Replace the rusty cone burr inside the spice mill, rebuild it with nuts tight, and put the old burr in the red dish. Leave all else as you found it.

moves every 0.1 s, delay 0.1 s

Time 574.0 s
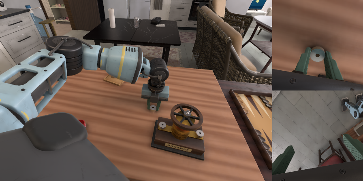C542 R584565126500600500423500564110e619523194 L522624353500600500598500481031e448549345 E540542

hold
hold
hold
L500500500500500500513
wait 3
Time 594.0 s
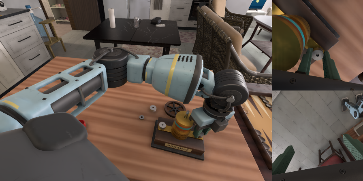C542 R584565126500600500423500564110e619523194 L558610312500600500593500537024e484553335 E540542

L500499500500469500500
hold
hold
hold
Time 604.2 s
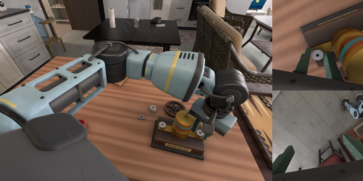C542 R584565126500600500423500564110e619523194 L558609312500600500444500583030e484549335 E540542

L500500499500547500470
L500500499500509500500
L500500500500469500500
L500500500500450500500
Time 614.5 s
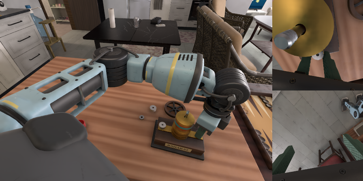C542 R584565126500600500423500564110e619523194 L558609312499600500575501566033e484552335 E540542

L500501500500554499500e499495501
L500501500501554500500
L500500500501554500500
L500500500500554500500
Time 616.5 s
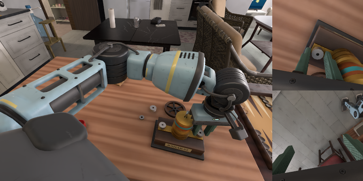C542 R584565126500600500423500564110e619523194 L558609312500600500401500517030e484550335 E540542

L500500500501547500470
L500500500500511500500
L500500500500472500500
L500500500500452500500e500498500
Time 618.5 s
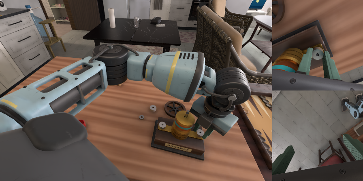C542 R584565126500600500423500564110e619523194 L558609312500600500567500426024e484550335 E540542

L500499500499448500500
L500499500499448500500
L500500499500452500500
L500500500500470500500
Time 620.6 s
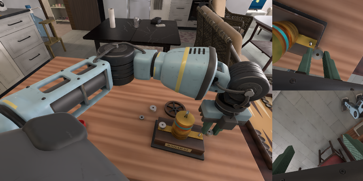C542 R584565126500600500423501564110e619523194 L563603309500600500597500478024e489549332 E540542

L513506493500551500500
L512507494500551499500
L512508494500551499500
L512509494501552500500
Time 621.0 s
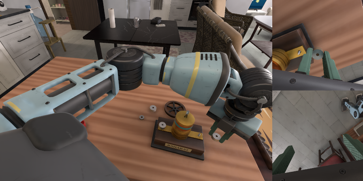C542 R584565126500600500423501564110e619523194 L569606306500600500555500417024e494550329 E540542

L512510493501552500500
L512512494500551500500
L512517494500550500500
L511521494500546500500
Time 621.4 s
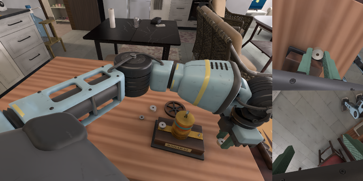C542 R584565126500600500423501564110e619523194 L574611304500600500482500402024e499552324 E540542

L507524496500533500500
L504526498500518499500
L501521500500508499500
L500513500
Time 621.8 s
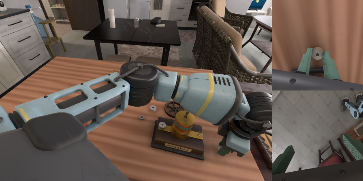C542 R584565126500600500423500564110e619523194 L577622302500600500443500418024e502557321 E540542

L501505500
hold
L500501500
hold
L500501500500500500510
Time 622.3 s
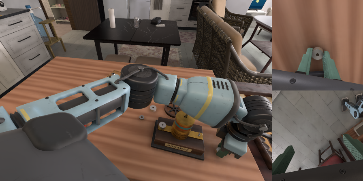C542 R584565126500600500423500564110e619523194 L577624302500600500443500418024e503559320 E540542

hold
hold
hold
L500499500
L500493500
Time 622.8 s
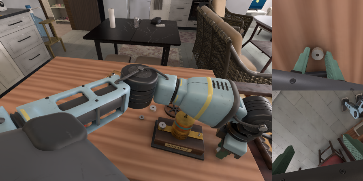C542 R584565126500600500423500564110e619523194 L577624302500600500442500418034e503559320 E540542

L500483500
L500469500
L498457500500501500500
L494450502500507500500
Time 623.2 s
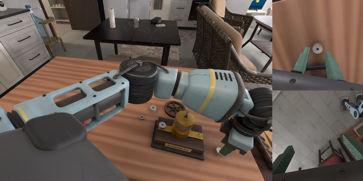C542 R584565126500600500423500564110e619523194 L577614302501600500442500418034e502555321 E540542

L489448504500514500500
L481451507500524501500
L474456509501535501500e479475516
L468464511500543500500e473478519
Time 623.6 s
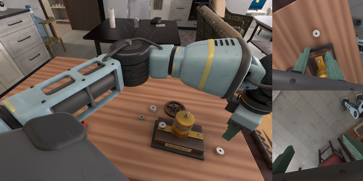C542 R584565126500600500423500564110e619523194 L571593304500600500422500437034e498544326 E540542

L464471513500547500500e469485520
L463479514500549500500
L463485513500550501500
L464488513501550501500
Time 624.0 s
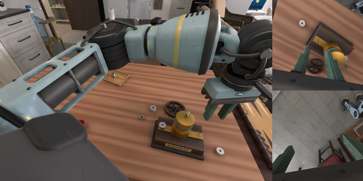C542 R584565126500600500423500564110e619523194 L556581310501600500400501503034e485537334 E540542

L464488513501549501500
L463491513500549501500
L464495514500549501500e464495511
L465502513500549500500e463494509
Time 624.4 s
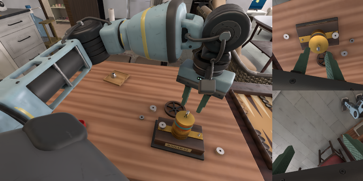C542 R584565126500600500423500564110e619523194 L540577316500600500428500570034e471537341 E540542

L467510512501548500500e464503508
L472526510501542501500
L480540508500534501500
L491546505500521501500
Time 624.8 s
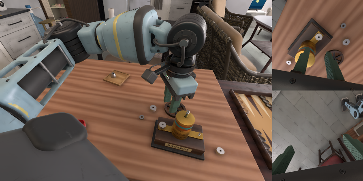C542 R584565126500600500423500564110e619523194 L527584321500600500486500599034e455539344 E540542

L499546502500509500500
L502536499
L502522499
L501510500
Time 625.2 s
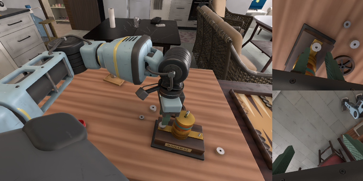C542 R584565126500600500423500564110e619523194 L526601321500600500500500600034e452549345 E540542

hold
hold
hold
L500508498
L500515497
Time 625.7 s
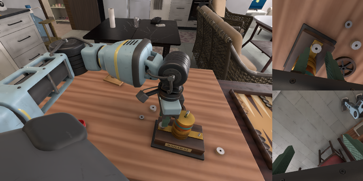C542 R584565126500600500423500564110e619523194 L526602321500600500500500600034e452550345 E540542

L500518498e502505499
L500515500
L500509500
L500504500
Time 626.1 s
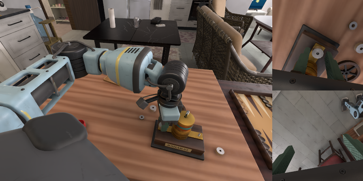C542 R584565126500600500423501564110e619523194 L526609321500600500500500600034e452553345 E540542

hold
L500500500500500500466
hold
hold
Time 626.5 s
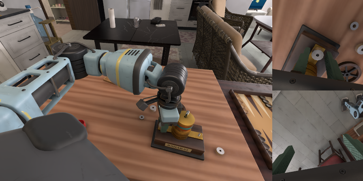C542 R584565126500600500423500564110e619523194 L526610321500600500500500600032e452553345 E540542

hold
hold
hold
L500499500500478500500
L500499500500456500500
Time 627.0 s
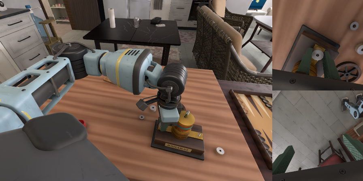C542 R584565126500600500423500564110e619523194 L526610321500600500496500600024e452553345 E540542

L500499500500447500500
L500499500500447500500
L500499500499447500500e500500500
L500499500499447500500
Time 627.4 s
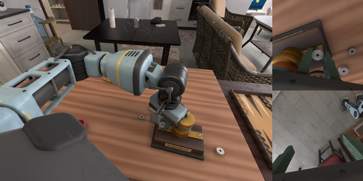C542 R584565126500600500423500564110e619523194 L526610320500600500427500568024e453555345 E540542

L500499500499447499500
L500499500500447499500
L500499500500446499500
L500499500500446499500e499501500
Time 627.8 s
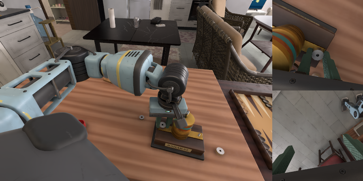C542 R584565126500600500423500564110e619523194 L526610320499600500400499496024e453556345 E540542

L500499500500447499500
L500499500500447499500
L500499500500447499500
L500499500500447499500e498501500
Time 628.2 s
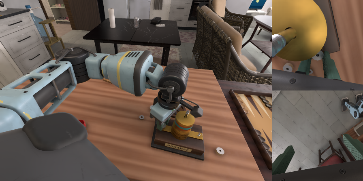C542 R584565126500600500423500564110e619523194 L526610320499600500433499426024e453557344 E540542

L500499500500447499500
L500499500500447499500
L500499500500447499500
L500499500500447499500
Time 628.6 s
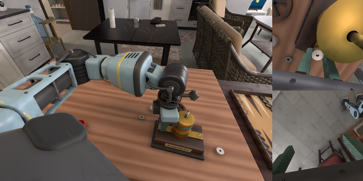C542 R584565126500600500423500564110e619523194 L526610320499600500506500400024e453558344 E540542

L500499500500447499500e499501500
L500499500500446499500
L500499500500446499500
L500499500500447499500
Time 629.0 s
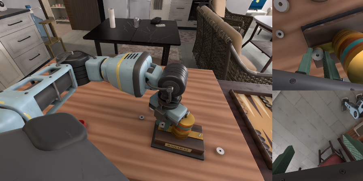C542 R584565126500600500423500564110e619523194 L526610320500600500576500435024e453560344 E540542

L500499500500447499500
L500499500499447499500e499502500
L500499500499447499500
L500499500500447499500
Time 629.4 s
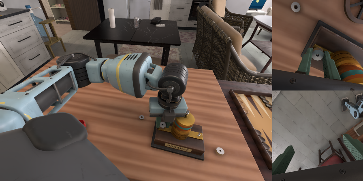C542 R584565126500600500423500564110e619523194 L526610320499600500600501508024e453561344 E540542

L500499500500447499500
L500499500500450499500
L500499500500468499500
hold
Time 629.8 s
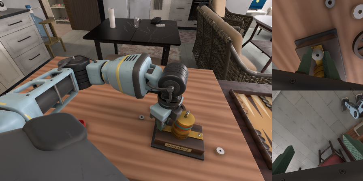C542 R584565126500600500423500564110e619523194 L526610320499600500569501573024e453564343 E540542

hold
hold
L500499500500522500510e499494501
L500499500501545500506
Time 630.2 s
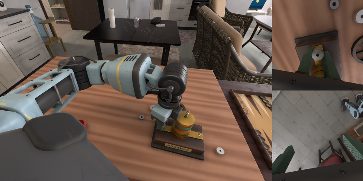C542 R584565126500600500423500564110e619523194 L526610320500600500568501573024e453564343 E540542

L500499500501554500500
L500501500500554500500
L500500500500554500500
L500500500500554500500
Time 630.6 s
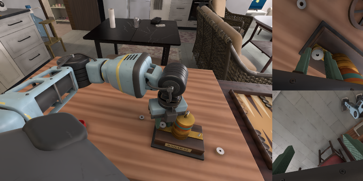C542 R584565126500600500423500564110e619523194 L526610321500600500600500503030e453562344 E540542

L500500500500555500500e501493501
L500500500501555500500
L499500500501554500500
L500500500500554501500
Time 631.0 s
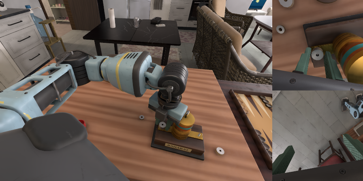C542 R584565126500600500423500564110e619523194 L526610320500600500570500429030e453560344 E540542

L500500500500554501500
L500500500500554500500
L500500500500554500500e499494501
L500500500501554500500
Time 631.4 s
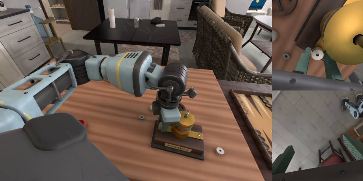C542 R584565126500600500423500564110e619523194 L526610320500600500497500400030e453559344 E540542

L500500500501554500500
L500500500500554500500
L500499501500554500500
L500500500500554501500
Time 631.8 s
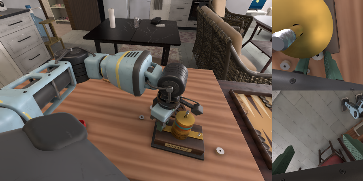C542 R584565126500600500423500564110e619523194 L526610320500600500426500433030e453557345 E540542

L500500500500554501500e500494501
L500500500500555500500
L500500500501554500500
L500500500501554500500
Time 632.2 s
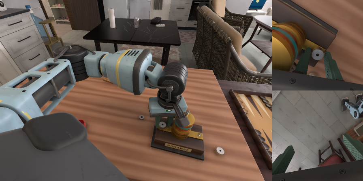C542 R584565126500600500423500564110e619523194 L526610321500600500400500508030e452555345 E540542

L500500500500554501500
L500500500500554501500
L501500500500555500500e501496500
L500500500500555500500
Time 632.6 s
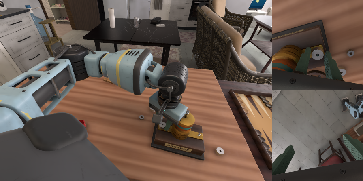C542 R584565126500600500423500564110e619523194 L526610320500600500437500577030e453555345 E540542

L500500500501554500500
L500500500501546500470
L500500500500509500500
L500500500500469500500e501499500
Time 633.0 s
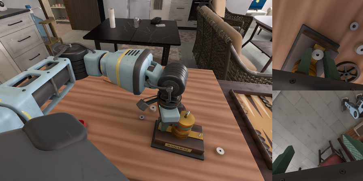C542 R584565126500600500423500564110e619523194 L526610321500600500500500600025e453554345 E540542

L500500500499450500500
L500500500499446500500
L500500500500445500500
L500500500499445500500e500501500
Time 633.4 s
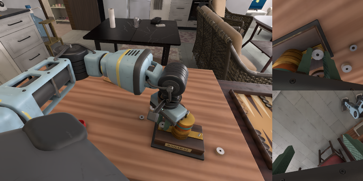C542 R584565126500600500423500564110e619523194 L526610321500600500434500575025e453554345 E540542

L500500500499446499500
L500500500500446499500
L500500500500446499500
L500500500500446499500
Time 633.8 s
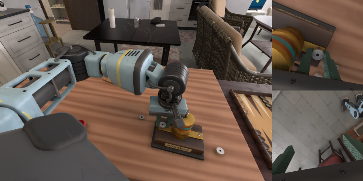C542 R584565126500600500423500564110e619523194 L526610321499600500400499504025e453555345 E540542

L500500500500445499500e498501500
L500500500500445499500
L500500500500446498500
L500500500500446498500
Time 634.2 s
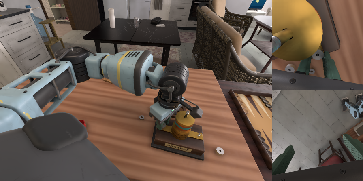C542 R584565126500600500423500564110e619523194 L526610321499600500429499430025e453556345 E540542

L500500500500446499500e499501500
L500500500500446499500
L500500500500446499500
L500500500500445500500
